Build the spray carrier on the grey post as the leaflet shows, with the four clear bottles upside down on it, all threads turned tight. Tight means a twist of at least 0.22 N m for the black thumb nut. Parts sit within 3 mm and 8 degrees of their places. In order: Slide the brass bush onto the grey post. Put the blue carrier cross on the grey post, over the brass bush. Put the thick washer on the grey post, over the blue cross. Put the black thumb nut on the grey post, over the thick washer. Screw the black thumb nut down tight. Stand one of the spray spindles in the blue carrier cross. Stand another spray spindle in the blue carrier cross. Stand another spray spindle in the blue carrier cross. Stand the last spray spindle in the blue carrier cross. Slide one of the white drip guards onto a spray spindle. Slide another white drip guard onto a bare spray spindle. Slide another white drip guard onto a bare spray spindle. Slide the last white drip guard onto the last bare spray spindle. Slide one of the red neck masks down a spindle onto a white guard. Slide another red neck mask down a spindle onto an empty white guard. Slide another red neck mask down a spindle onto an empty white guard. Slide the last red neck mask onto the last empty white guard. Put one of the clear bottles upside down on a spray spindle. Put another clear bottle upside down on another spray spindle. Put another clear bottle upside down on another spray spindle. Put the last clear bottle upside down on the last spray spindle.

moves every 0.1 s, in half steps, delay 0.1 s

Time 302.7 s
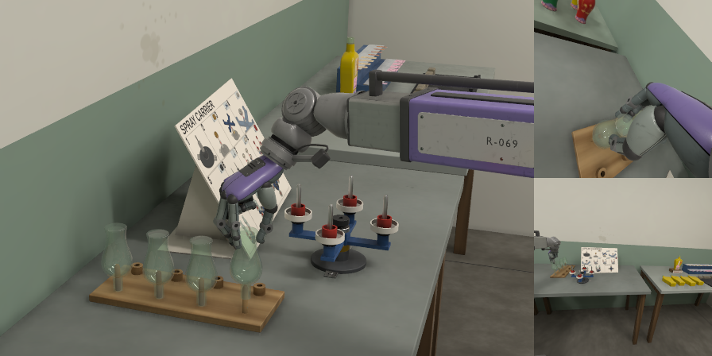C520 R490645576500600500408500462029t515522622i524566623m506567623r492529569l484530560e535593574

R519414559502514497500t501517496m500491497r500500496
R528432587502520494500l500501499
R533448604500522493500r500500497
R534462612502524491500
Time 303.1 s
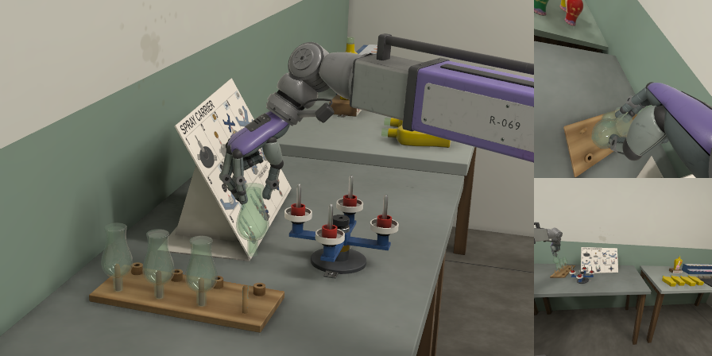C520 R493628585502600501405502469028t515523622i524565623m506567623r492528566l483531557e537579581

R534470612502524491500
R536474613503526492500
R536474613500526493500
R536474613500526493500
